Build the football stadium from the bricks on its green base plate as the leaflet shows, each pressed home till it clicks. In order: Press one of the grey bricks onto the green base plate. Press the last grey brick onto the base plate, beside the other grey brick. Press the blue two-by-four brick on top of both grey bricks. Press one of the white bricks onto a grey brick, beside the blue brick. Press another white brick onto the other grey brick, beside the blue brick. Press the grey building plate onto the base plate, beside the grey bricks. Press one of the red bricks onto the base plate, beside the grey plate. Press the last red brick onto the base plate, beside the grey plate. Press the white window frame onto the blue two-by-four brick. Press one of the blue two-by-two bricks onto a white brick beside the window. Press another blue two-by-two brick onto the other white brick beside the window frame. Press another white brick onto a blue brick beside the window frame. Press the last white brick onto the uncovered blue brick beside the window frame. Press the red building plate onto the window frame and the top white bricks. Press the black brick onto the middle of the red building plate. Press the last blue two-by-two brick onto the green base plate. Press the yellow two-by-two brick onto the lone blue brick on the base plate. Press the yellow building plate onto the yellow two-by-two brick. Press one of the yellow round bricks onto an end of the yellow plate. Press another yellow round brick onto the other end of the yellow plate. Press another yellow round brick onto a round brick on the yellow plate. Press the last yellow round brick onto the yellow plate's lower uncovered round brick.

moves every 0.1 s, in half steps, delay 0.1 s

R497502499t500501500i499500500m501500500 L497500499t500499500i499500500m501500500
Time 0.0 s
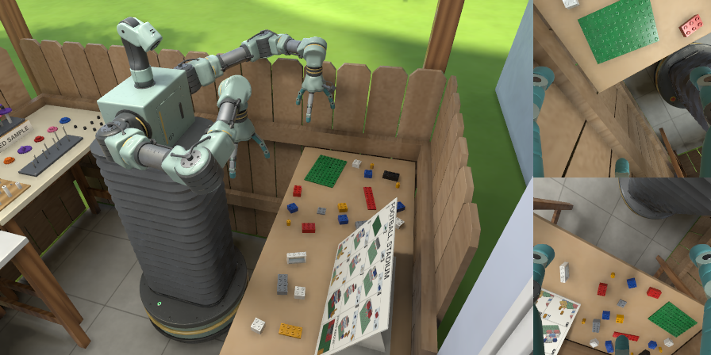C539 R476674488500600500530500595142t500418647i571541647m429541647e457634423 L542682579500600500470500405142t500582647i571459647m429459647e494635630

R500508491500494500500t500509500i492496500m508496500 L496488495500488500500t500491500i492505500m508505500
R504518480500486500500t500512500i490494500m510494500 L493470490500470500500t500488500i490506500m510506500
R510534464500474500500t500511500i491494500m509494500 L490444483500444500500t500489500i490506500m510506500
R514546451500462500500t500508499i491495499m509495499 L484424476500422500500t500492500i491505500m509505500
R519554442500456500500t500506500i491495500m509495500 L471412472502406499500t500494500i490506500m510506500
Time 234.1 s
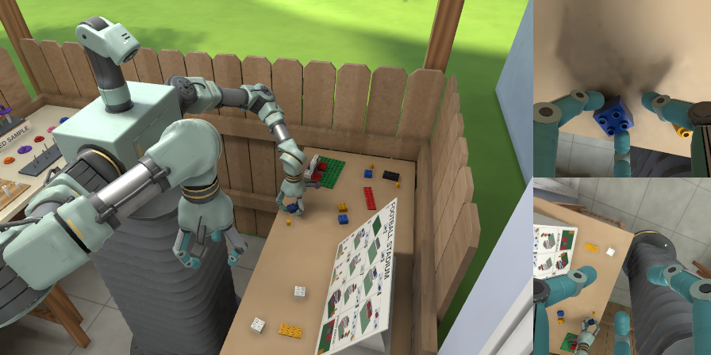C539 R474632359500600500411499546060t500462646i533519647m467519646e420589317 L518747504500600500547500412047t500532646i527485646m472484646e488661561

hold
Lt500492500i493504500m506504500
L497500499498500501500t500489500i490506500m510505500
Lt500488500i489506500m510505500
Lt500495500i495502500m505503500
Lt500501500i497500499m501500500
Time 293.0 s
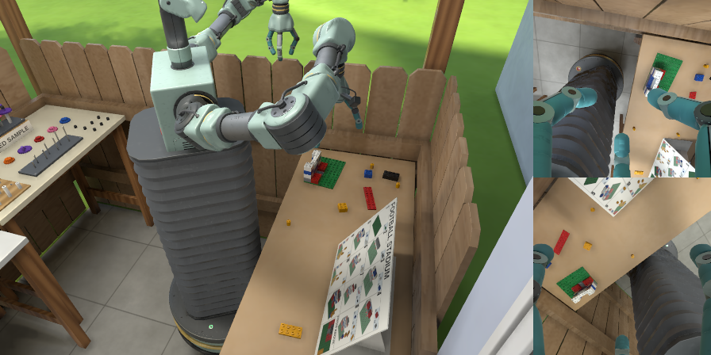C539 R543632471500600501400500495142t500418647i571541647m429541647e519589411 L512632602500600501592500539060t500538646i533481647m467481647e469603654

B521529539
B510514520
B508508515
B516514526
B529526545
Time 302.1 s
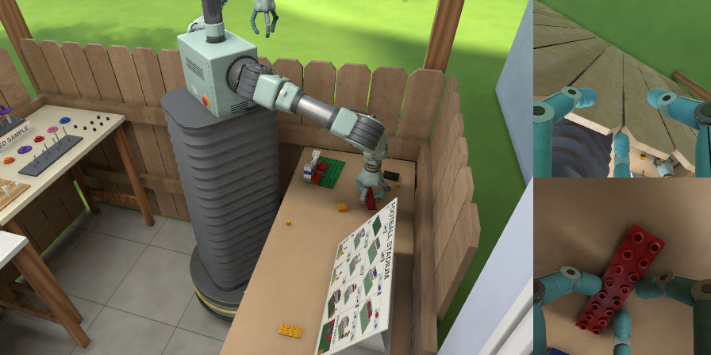C539 R592751519500600500400500506037t500469633i519511633m478513633e566645473 L496633665500600500574500567060t500538646i533481647m467481647e440603697

Rt500507498i496497497m506496497
R497502499
hold
Ri498496498
Rm501497499
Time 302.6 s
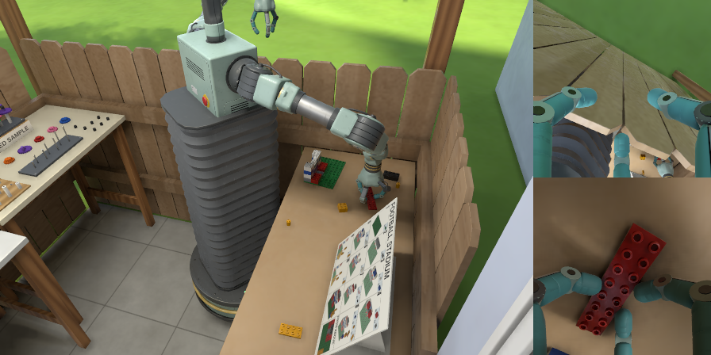C539 R592751519501600500400501506033t500469633i516512632m482512632e566645473 L496633665500600500574500567060t500538646i533481647m467481647e440603697

hold
hold
R497486499
R497468499i500495498
R498444501500496500500
R495430504500488500500
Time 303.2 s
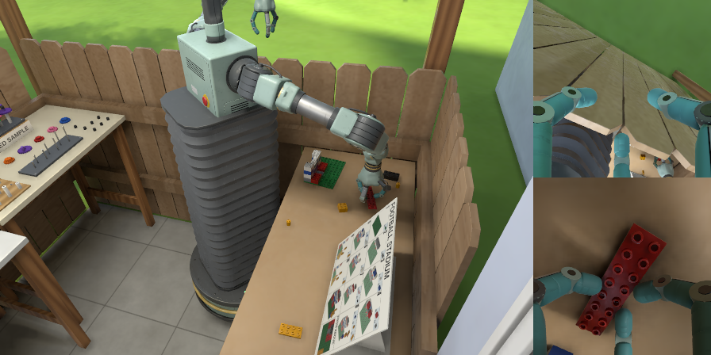C539 R592749518500600500400500506032t500470634i516512631m482512631e566644472 L496633665500600500574500567060t500538646i533481647m467481647e440603697

R485426511501460502500
R475428521501430502500
R462440532501408502500
R453452540501402502500t500507496i500495499m499497500
R446466548501402502500e517474521
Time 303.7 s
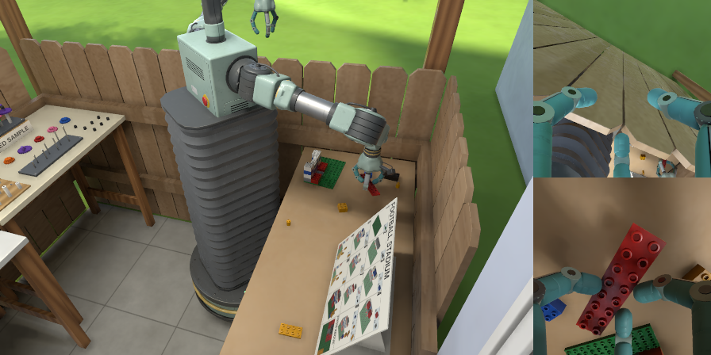C539 R589734521500600500404500472032t500469634i516512631m482512631e565636468 L496632665500600500574500567060t500538646i533481647m467481647e440603697

R440476551501402502500
R437482554501400502500
R437488553501402502500
R435492553503402501500
R437492553503402501500
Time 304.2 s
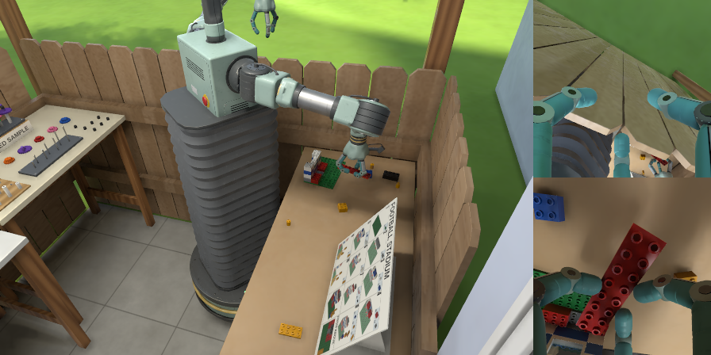C539 R576728532499600500449499414032t500470633i516512631m482512632e568633473 L496633665500600500574500567060t500538646i533481647m467481647e440603697

R435494553504402503500e529488560
R437492554503402501500
R437494553504402503500
R437494553504402500500e523500562
R437496553505402502500e522500569
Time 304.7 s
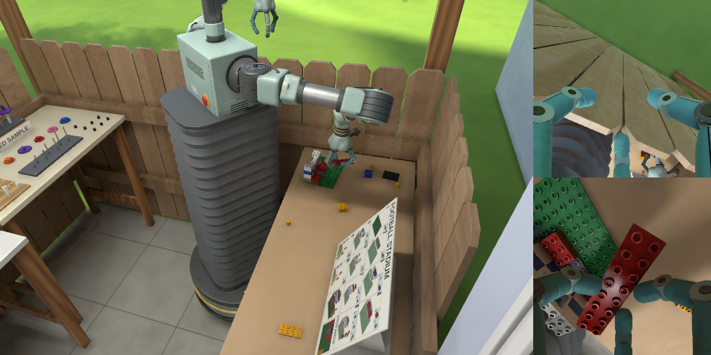C539 R563726544497600501520501402032t500470633i516512631m482512632e574631485 L496633665500600500574500567060t500538646i533481647m467481647e440602697

R435496553504402500500e523498576
R437498553504400500500
R438502552504406500500
R451512541503430501500
R463518529503458501500
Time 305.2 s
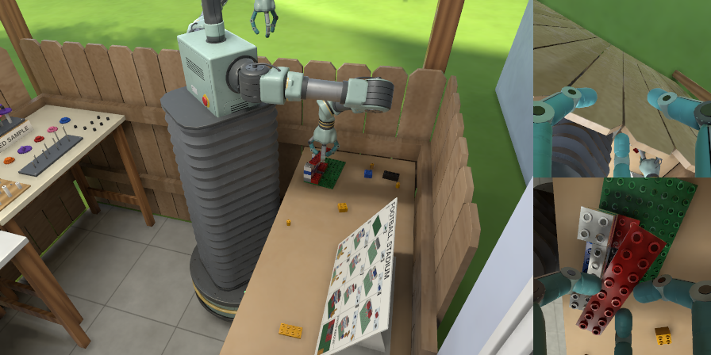C539 R549725556496600501581504442032t500470633i516512631m482512632e579630502 L496633666500600500574500567060t500538646i533481647m467481647e440603697

R480516514
hold
hold
R498502496500500500500
hold
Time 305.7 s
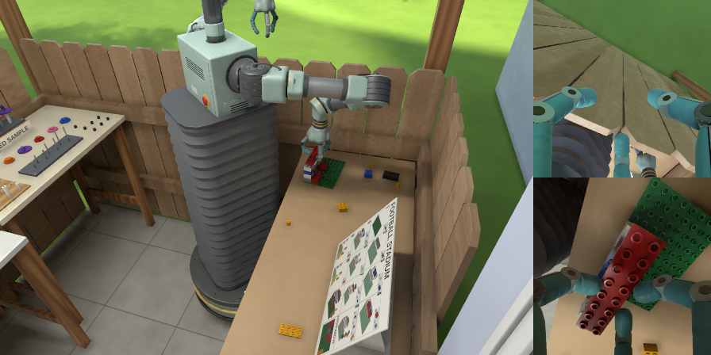C539 R545727560495600502590505458032t500470633i516512631m482512632e579632509 L496633666500600500574500567060t500538646i533481647m467481647e440603697

hold
R496508497501502502500
R493516495500504504500
R493516495501504506500
R496512495
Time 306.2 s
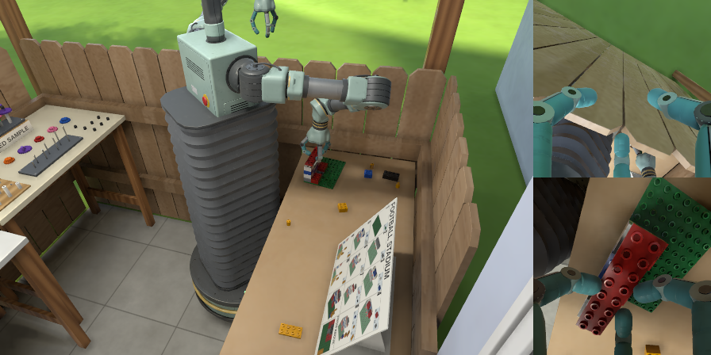C539 R544729559494600502590506457032t500470633i516512631m482512632e579633508 L496633666500600500574500567060t500538646i533481647m467481647e440603697

R497506499
R495504498
hold
R494504496
R496504495
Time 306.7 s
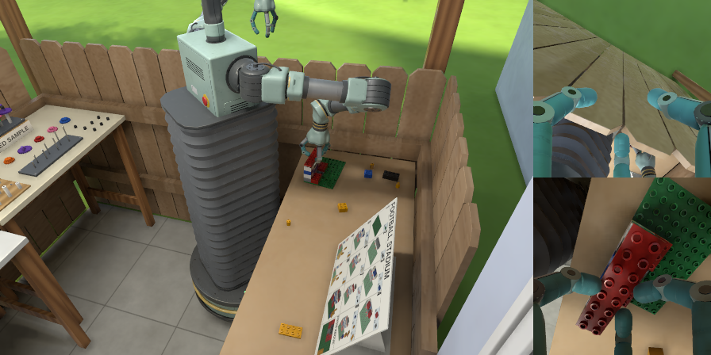C539 R544729559493600502590508456032t500470633i516512631m482512632e579634508 L496633666500600500574500567060t500538646i533481647m467481647e440603697

R497504493e497506495
R499504494e498510486
R502504495e496514487
R504504498
R503504501
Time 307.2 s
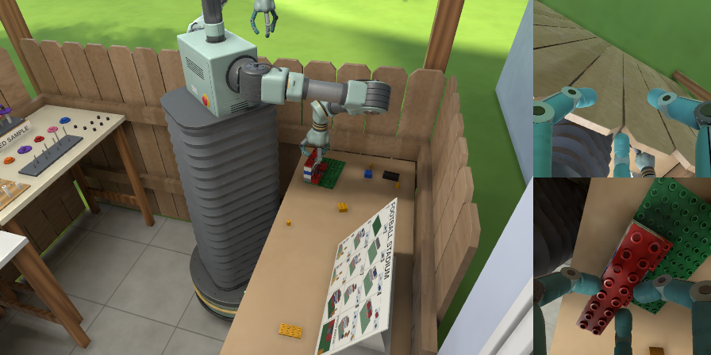C539 R544729559492600502590508456032t500469633i516512631m482512632e579635506 L496633666500600500574500567060t500538646i533481647m467481647e440603697

R501504502
R498504501
R497506499
hold
hold
R496506497
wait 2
Rt500505498i500497500
Rt500502499i500499500m500499500
R497504499t500499501i501500500m499500500
Rt500498502i502501500m498501500
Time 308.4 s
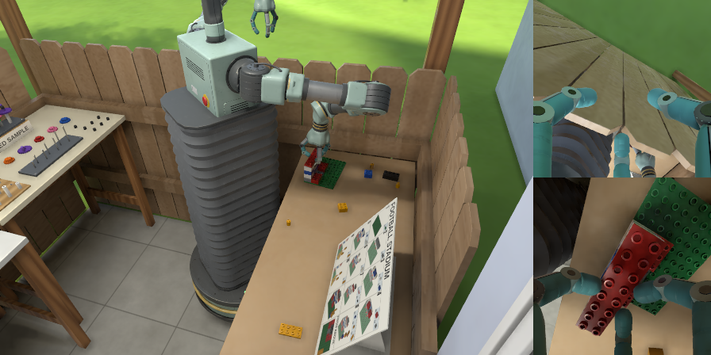C539 R544730559492600502590508456033t500470633i516512631m482512632e579636505 L496633666500600500574500567060t500538646i533481647m467481647e440603697

Rt500496505i503502500m496502500
Rt500496506i504502500m496502500
R499502498t500494506i511505504m491504504
R499500498t500497502i511504504m492504504
R499488498t500501497i509503504
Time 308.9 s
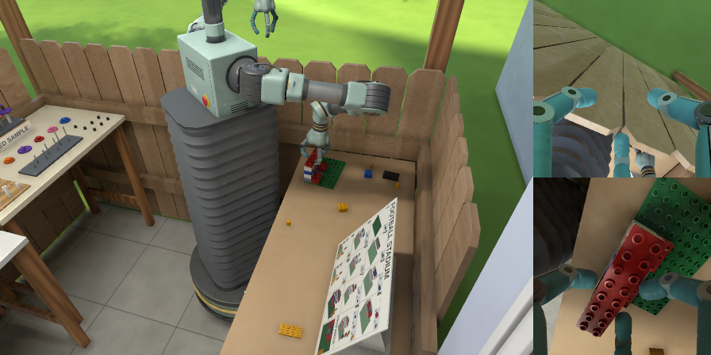C539 R544730559492600502590508456047t500463640i523516633m475516634e579636506 L496633666500600500574500567060t500538646i533481647m467481647e440603697

R499478498501500497500m497501501
R497476499497500490500t500502497m498500501
R495484498497500484500
R496494500
R497500499498500492500
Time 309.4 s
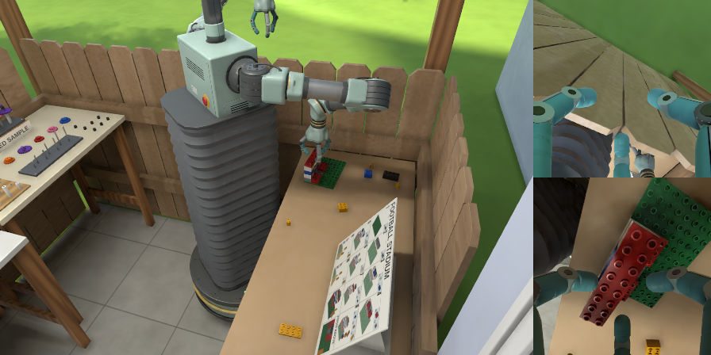C539 R543726559498600501590502456053t500466636i530518636m470517636e579634507 L496633666500600500574500567060t500538646i533481647m467481647e440603697

hold
R499502498
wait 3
R498502496
hold
hold
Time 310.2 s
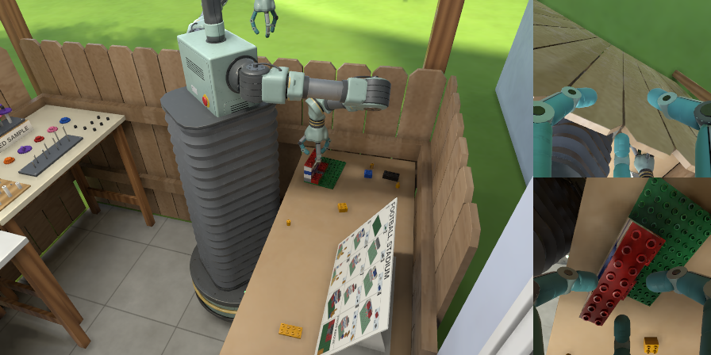C539 R544726559500600500590500456053t500465636i530518636m470517636e579634509 L496633666500600500574500567060t500538646i533481647m467481647e440603697

hold
R488504503t500502498i497498497m503498496
R481504507498500501500t500505497i496497497m504498497
R481502507m504498497
Ri497498499m504498499
R496502500i495497499m504497499
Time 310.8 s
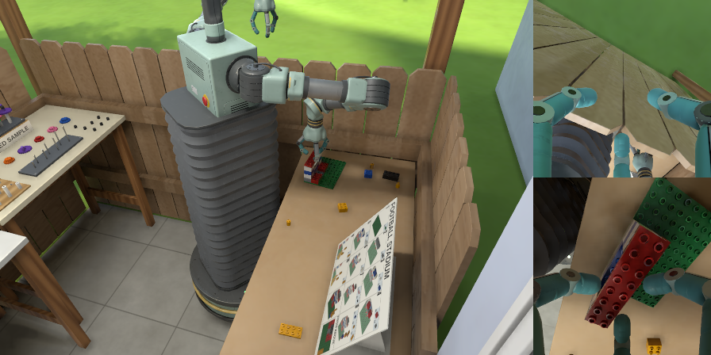C539 R542726560500600500590500456046t500469633i526515633m473516633e579635511 L496633666500600500574500567060t500538646i533481647m467481647e440603697

Rt500501500m505497500
Rt500502500i495497500m504497500
Rt500503500i496498500m504498500
Rt500506500i496498500m505498500
Ri496497500m504498500
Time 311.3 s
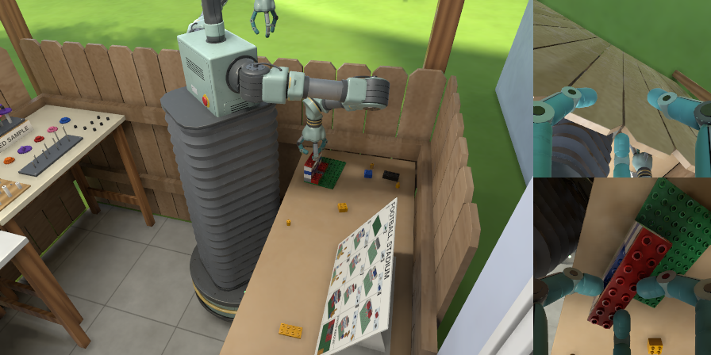C539 R541726560500600499590500456035t500472633i520512633m479512633e579635512 L496633666500600500574500567060t500538646i533481647m467481647e440603697

Rt500505500i496497500m504497500
Rt500504500i496497500m504497500
Rt500504500i496498500m504497500
Rt500504500i496498500m505498500
Rt500505499i496498500m505498500
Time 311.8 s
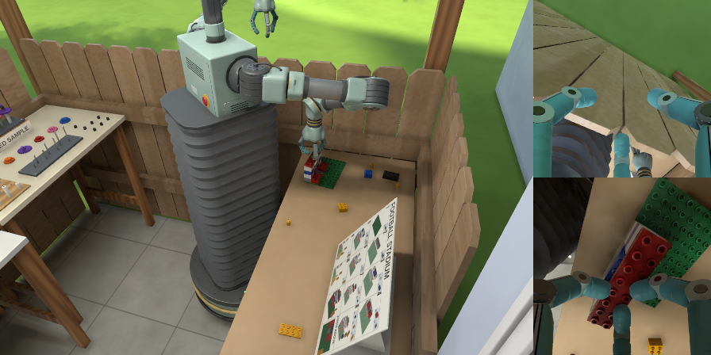C539 R541726560500600499590500456020t500479633i515508633m485508633e579635512 L496633666500600500574500567060t500538646i533481647m467481647e440603697

Rt500505499i496498500m505498500
Rt500505500i496498500m504498500
Rt500504500
Rt500504500i498499500m501499500
Rt500502499i497498498m503498498
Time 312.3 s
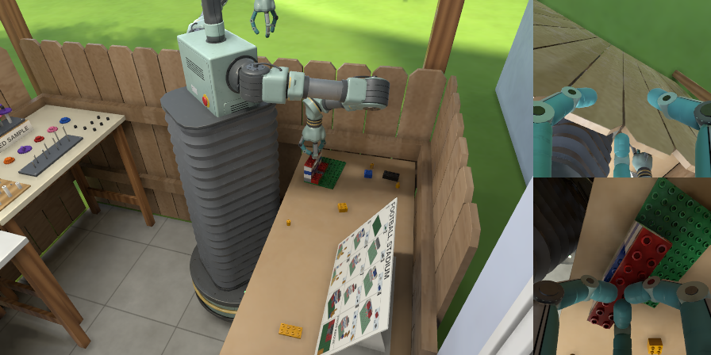C539 R541726560500600499590500456007t500487633i509505633m491506633e579635512 L496633666500600500574500567060t500538646i533481647m467481647e440603697

R499508498t500503500i499500500m500499500
R499516498502500499500t500503498i495497497m505497497
R499524498t500501501i500500501m499500501
R499526498
R499526498t500500501i501501501
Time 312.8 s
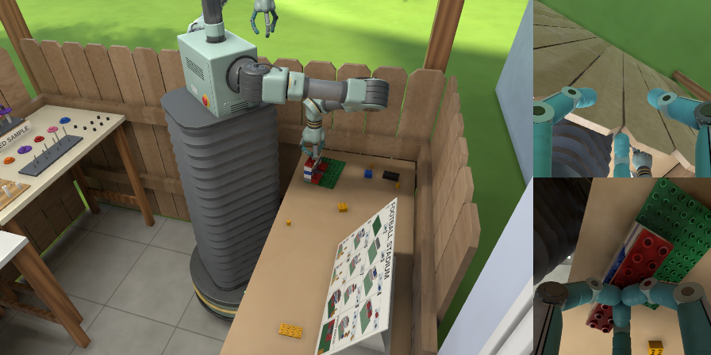C539 R541728560500600500590500456001t500491632i507504631m493503631e579637512 L496633666500600500574500567060t500538646i533481647m467481647e440603697

R499528498i502501502m499502502
R501530497t500499502
R501530497t500500501i500499501m501500501
R503530496t500502499i496497498m505498498
R501528497t500505497i492495495m509495495
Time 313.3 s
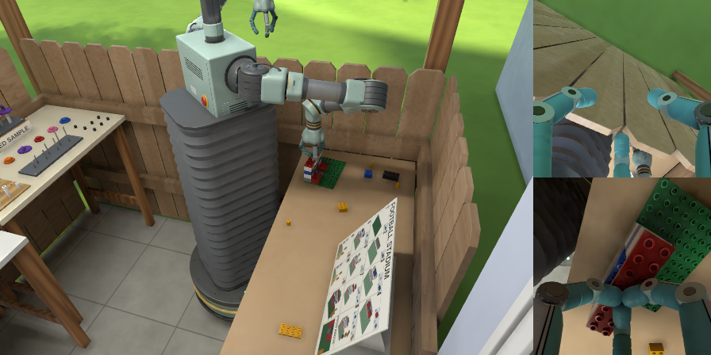C539 R541729560501600500590499456001t500492630i507505630m493504630e579638512 L495633666500600500574500567060t500538646i533481647m467481647e440603697

R500530496t500507496i489493493m512494493
R500530496t500508496i487492492m513494492
R500530496t500508496i487492492m514493492
R500532496t500509496i487492491m514493491
hold
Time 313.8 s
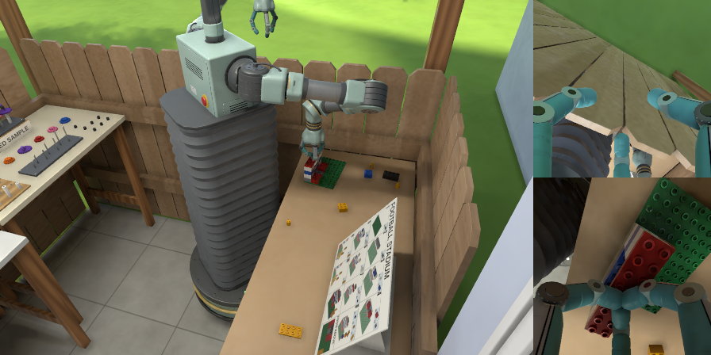C539 R541730560501600500590500456000t500493628i506504628m493503628e579638512 L495633666500600500574500567060t500538646i533481647m467481647e440603697

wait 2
R501480497t500505498i490494495m511495495
R500458496t500491510i505502508m496503508
R501438497t500472516i525514516m477514515
R497434495t500466515i533519516m468520515
R496438497t500473508
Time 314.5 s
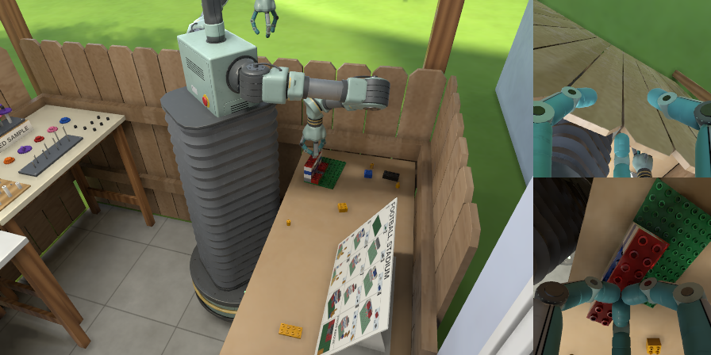C539 R542724560500600500590500456013t500484638i511507636m488506636e579634511 L496633666499600500574501567060t500538646i533481647m467481647e440603697

R495448498m485509504
R497470499
R499488498
Rt500498500
hold
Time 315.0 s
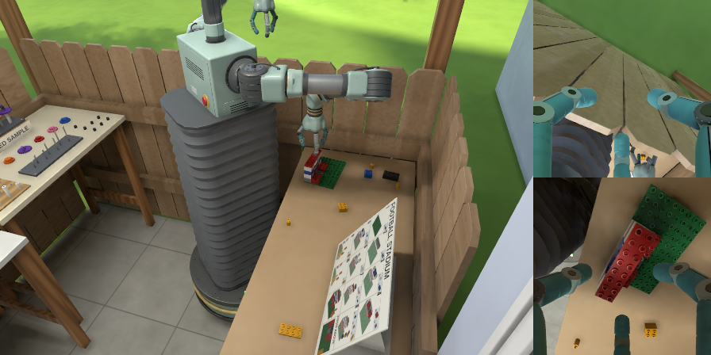C539 R541714560500600500590500456072t500457646i538522647m462522647e580627509 L495632666500600500574500567060t500538646i533481647m467481647e440603697

hold
Rt500499500i501500500
Rt500494501i505503501m495503501
Rt500482503i515509503m485509503
Rt500473502i525515501m474515501
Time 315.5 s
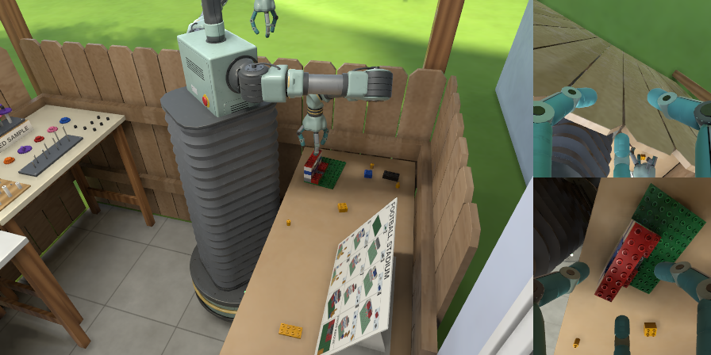C539 R542714560500600500590500456079t500452647i541524647m459524647e580627509 L496633666500600500574500567060t500538646i533481647m467481647e440603697

Rt500471499i527515499m473515499
Ri519510497
Rt500489498m491505498
Rt500496499
Rm499501499
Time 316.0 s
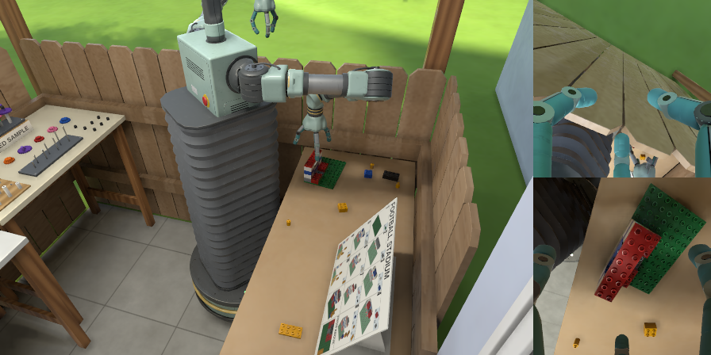C539 R542714560500600500590500456142t500418647i571540647m430540647e580627509 L496633666500600500574500567060t500538646i533481647m467481647e440603697

R499502498t500506500i497499500m503498500
R512504497500508500500t500513500i490495500m510494500
R526510494500516500500i490495500
R547516491500528500500t500509499i491495499m509495499
R561520488500534500500t500506499i491495499m508495499
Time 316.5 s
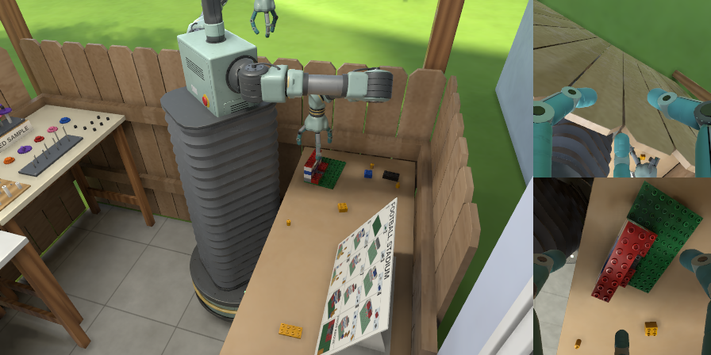C539 R544715560500600500587500451125t500430647i561535647m439535647e580627508 L496633666500600500574500567060t500538646i533481647m467481647e440603697

R569520487500540500500t500505500i491494500m509495500
R572522488500540500500t500505500i490494500m510495500
R572522488500542500500t500506500i489494500m510494500
R572522488502540499500t500507500i490494500m510495500
R572522488502542499500t500508500i491495500m510494500
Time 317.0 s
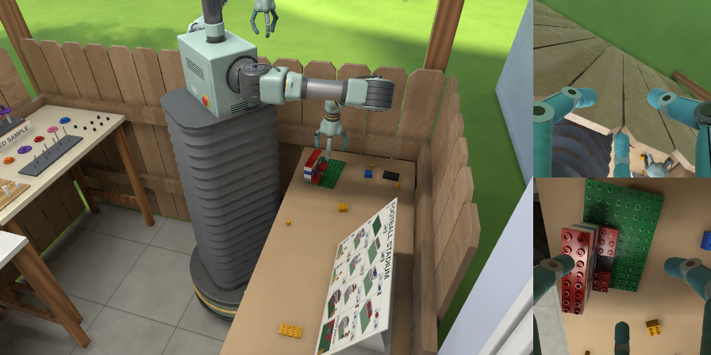C539 R559719557499600500569500428097t500439647i547527647m453527647e578629499 L496633666500600500574500567060t500538646i533481647m467481647e440603697

R569522487502540499500t500508500i496497500m504498500
R570522489499542498500t500508500i496498500m504498500
R569520487499540498500t500508500m502499500
R572520488499542498500t500501500i493496499m507496499
R572522488500540500500t500513498i480488495m521488495
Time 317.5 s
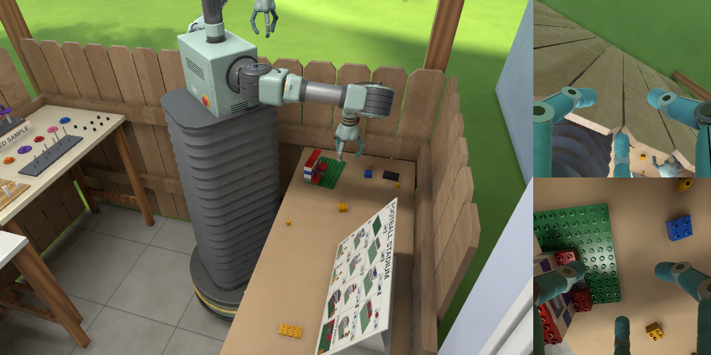C539 R575724555500600500544500410077t500452647i539523647m460523647e577632493 L496633666500600500574500567060t500538646i533481647m467481647e440603697

R570522489500540500500t500504500i496498500m504497500e501510506
R570522489502540499500t500502500i506503501m494503501e501508506
R570522489502542499500
R570522489502542499500i507504501
R570520489499542498500
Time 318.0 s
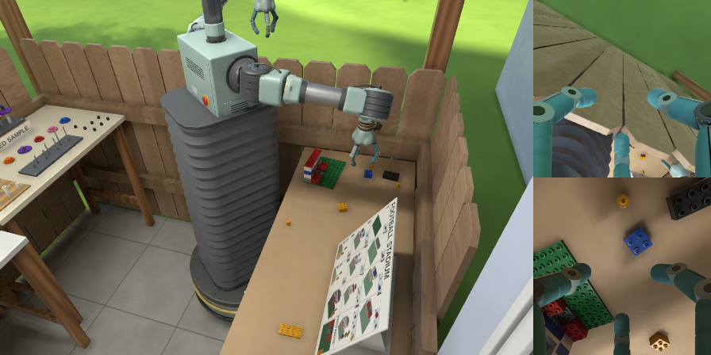C539 R591728553499600500514500401071t500456646i537521646m463521647e576634493 L496632666500600500574500567060t500538646i533481647m467481647e440603697

R569520487499540498500
R572520488499540498500
R572522488500540500500
R570522489500540500500
R570522489500540500500
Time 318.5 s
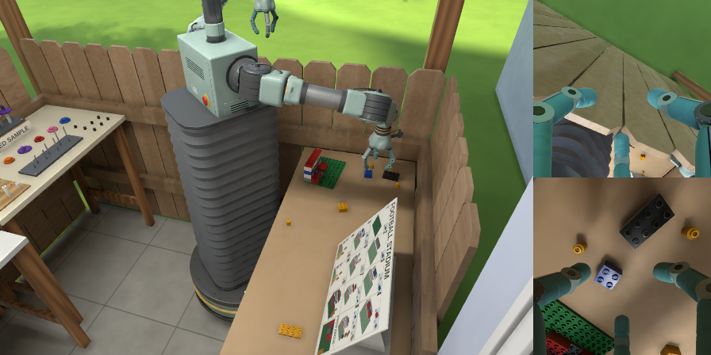C539 R607733550499600500483500401073t500455646i539522647m461522647e577638497 L496633666500600500574500567060t500538646i533481647m467481647e440603697

R570520489501540497500
R567520488501536497500
R553516490501524497500
R537512493500512500500
R518506496
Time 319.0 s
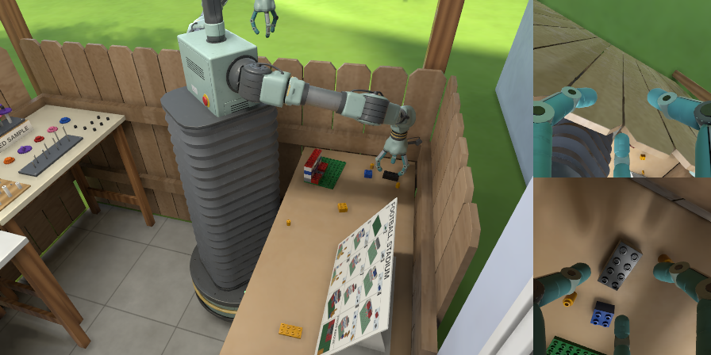C539 R621737548500600500459500409073t500455646i539522647m461522647e577644504 L496633666500600500574500567060t500538646i533481647m467481647e440603697

hold
hold
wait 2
R498500501
hold
hold
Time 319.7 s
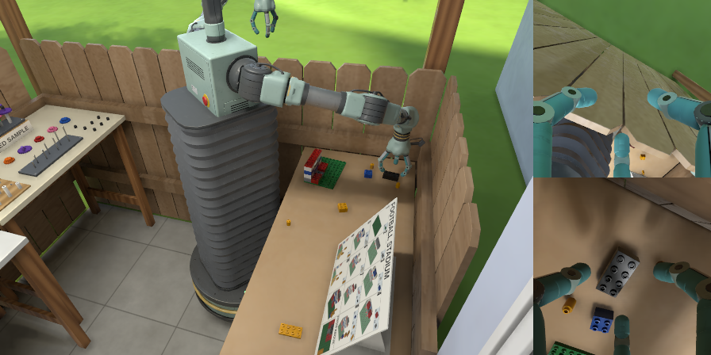C539 R623737548499600500458500409073t500455646i539522647m461522647e577645506 L496633665500600500574500567060t500538646i533481647m467481647e440603697

hold
hold
R490520498499502498500t500505500i495498500m504498500
R486542498
R486552498t500505500i495497500m504498500
R492544497i496497499m504498499
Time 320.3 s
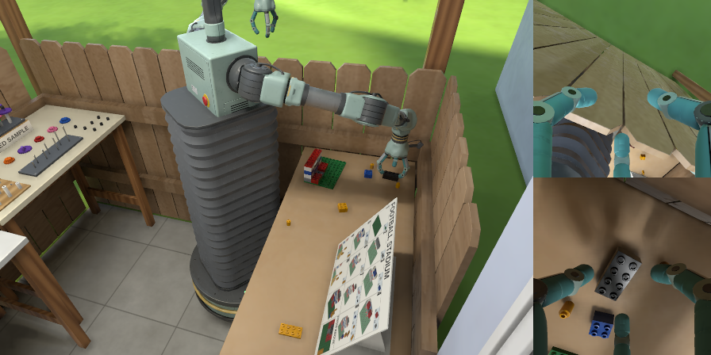C539 R622741548500600500458500409066t500460646i535521647m464521647e577646506 L496633665500600500574500567060t500538646i533481647m467481647e440603697

R497528499t500513497i484491495m516491495
R497518499t500503499i496497499m504497499
Rt500499501i503502501m498501501
R497504499t500494502
hold
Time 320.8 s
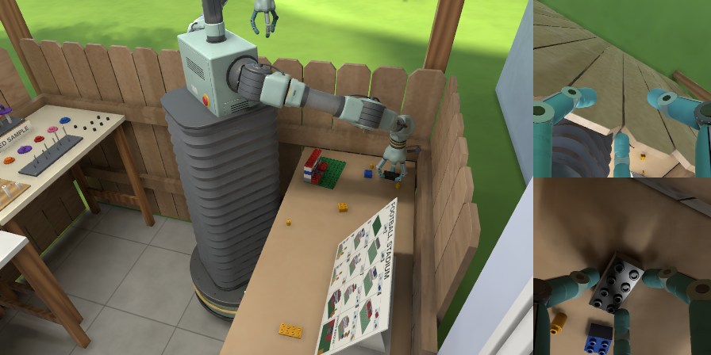C539 R622746548500600500458500409054t500464646i530517646m470517646e576651508 L496633666500600500574500567060t500538646i533481647m467481647e440603697

hold
hold
Rt500505500i497498500m503498500
R498500496502500499500t500512500i490494500m510494500
Rt500506500i495497500m505498500
Rt500504499i494497499m506497499
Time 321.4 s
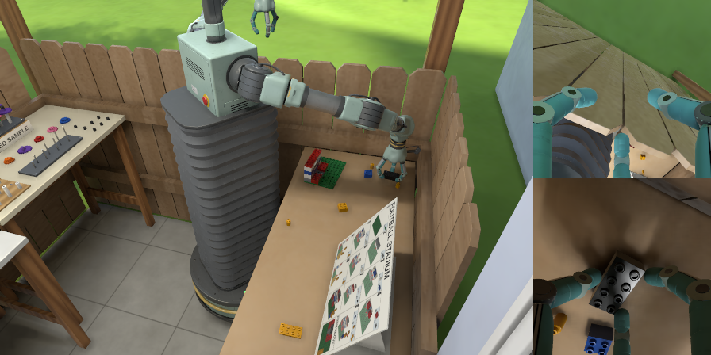C539 R622747548500600500458500409047t500470647i528516647m472516647e576651508 L496633666500600500574500567060t500538646i533481647m467481647e440603697

Rt500507497i491494497m509494497
Rt500511496i486492495m514492495
Rt500511496i489493495m511493495
Rt500513496i492493497m507493497
R497494499m505493498
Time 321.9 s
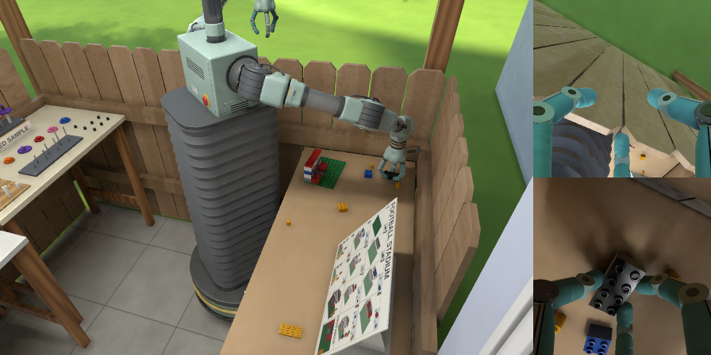C539 R622747548500600501458501409032t500471646i517514643m483514643e576651508 L496633666500600500574500567060t500538646i533481647m467481647e440603697

R497484499i495493498
R497468499t500512496m505493497
R496454500
R485444501500498500500
R466442503500492500500
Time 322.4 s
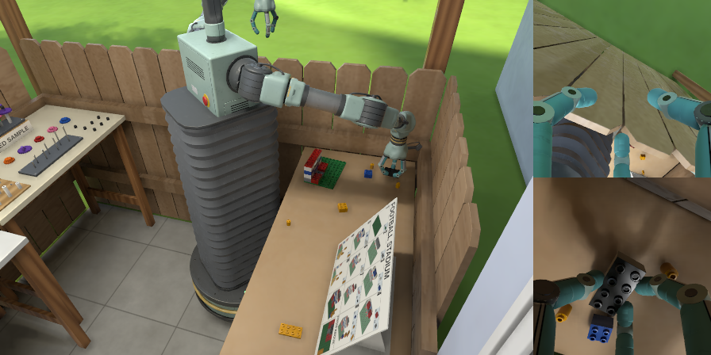C539 R621741548500600501458501409032t500471646i516514644m484514644e576648506 L496633666500600500574500567060t500538646i533481647m467481647e440603697

R429446510501470502500
R396452514501444502500
R371460518502424504500
R361466520502416504500
R359472521502416504500
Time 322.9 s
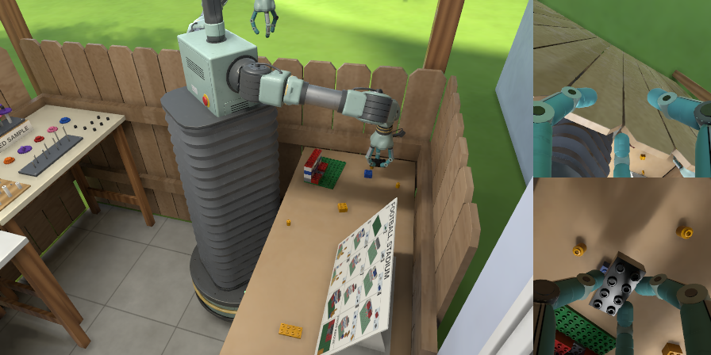C539 R603730550500600501489501401032t500471646i516514644m484514644e576638495 L496633665500600500574500567060t500538646i533481647m467481647e440603697

R359474521502416504500
R359474521502416504500
R358474519504416503500e505476511
R358476519504416505500e509476523
R359476521504416505500
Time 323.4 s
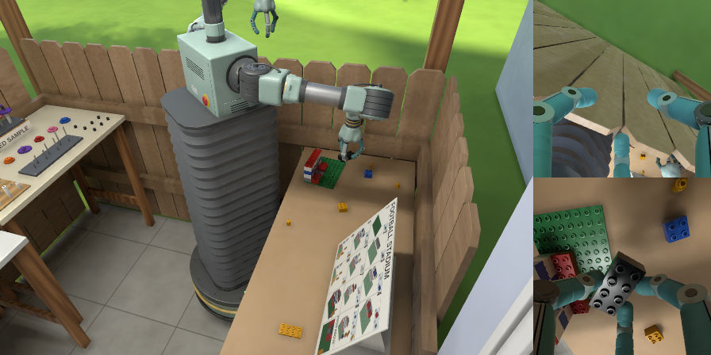C539 R573724555497600502551503414032t500471646i516514644m484514644e576632492 L496633666500600500574500567060t500538646i533481647m467481647e440603697

R359478521504416505500
R365484520505420502500
R395498513505442502500
R431510509503468501500
R468514502501488502500
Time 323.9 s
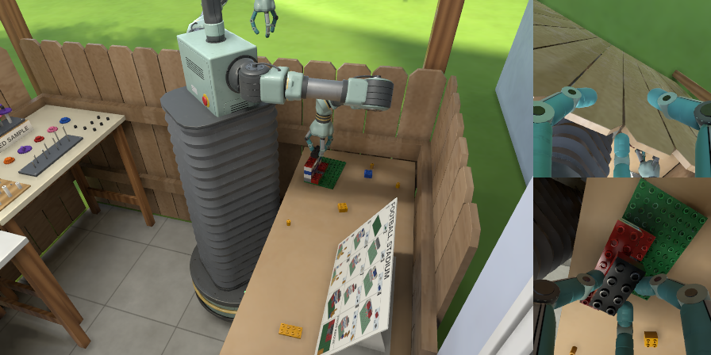C539 R546720559494600503589506454032t500471646i516514644m484513644e579630501 L496633666500600500574500567060t500538646i533481647m467481647e440603697

R487510500
hold
hold
hold
R497508499501500497500
R497514499501500493500i496492497
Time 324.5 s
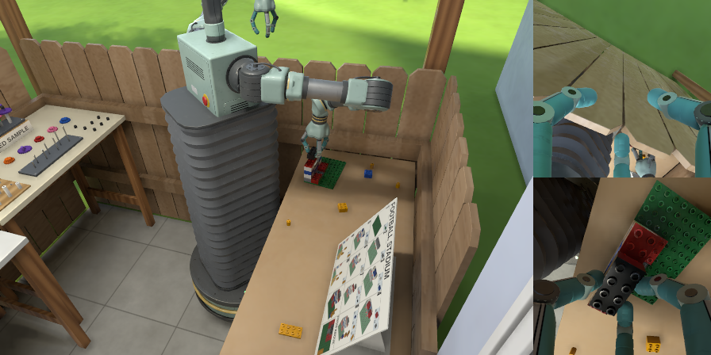C539 R543722559494600503590507457032t500471646i516514644m484514644e579632504 L496633666500600500574500567060t500538646i533481647m467481647e440603697

R497516499
hold
R498506496
R499504494
Ri495493497
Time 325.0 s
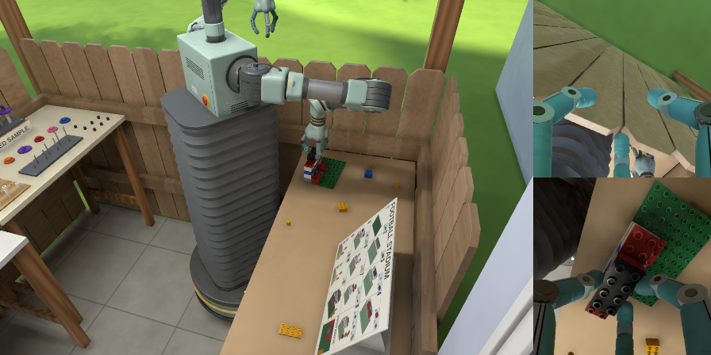C539 R543723559497600503590504457032t500471646i516513644m484513644e579634505 L496633666500600500574500567060t500538646i533481647m467481647e440603697

R502504495
R504504498
R504504500
R501502502
R497502504
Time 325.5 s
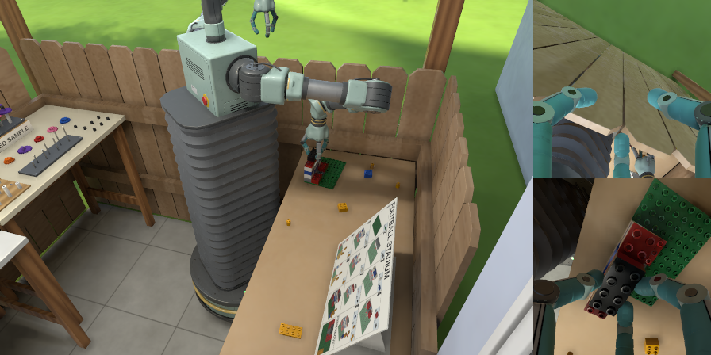C539 R544724559496600503590505457031t500471646i516513644m484513643e579634504 L496633666500600500574500567060t500538646i533481647m467481647e440603697

hold
R494502501
R496504497
hold
hold
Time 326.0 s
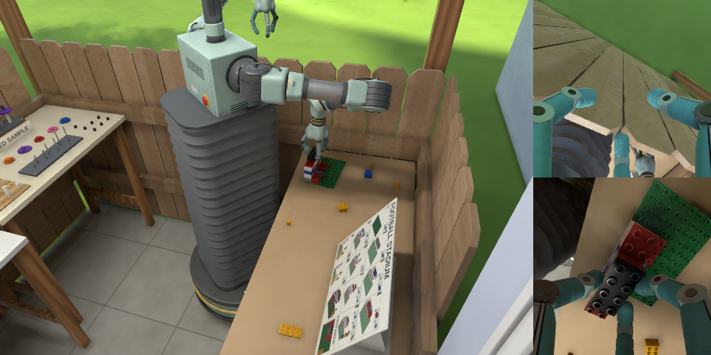C539 R543724560497600503590504457031t500471646i516513644m484514643e579634505 L496633666500600500574500567060t500538646i533481647m467481647e440603697

R498506496
hold
hold
hold
R499502498
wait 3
Rt500508498i498496499m502496499
Rt500501500i500499500m500499500
Rt500499500i501501500m499501500
Rt500498500i502501500m498501500
Rt500497500i503501500m497501500
Rt500494500i509504501m492503501
Rt500493500i512504502m489504502
